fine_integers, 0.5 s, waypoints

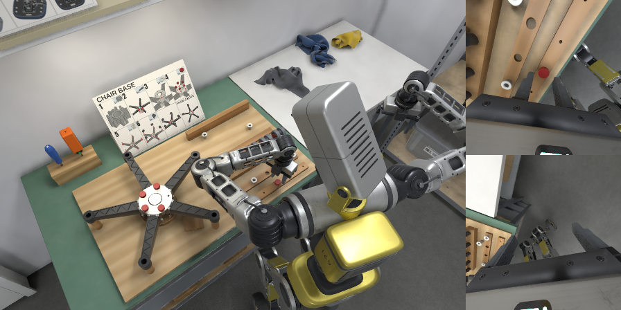R 300 -380 257, 0 0 -100, -57 -82 0, 110. L 317 36 81, 0 0 -100, -84 -54 0, 39. Base. Camera -231 401 1124, 55 -18 -81, -31 -95 -1
30020,-38008,25733,-29949,9448,25,11000,31742,3565,8087,-27605,14997,6,3861,0,0,0

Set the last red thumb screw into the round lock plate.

30018,-38006,25736,-29949,9449,25,11000,31727,3560,5019,-27597,15015,0,3861,0,0,0
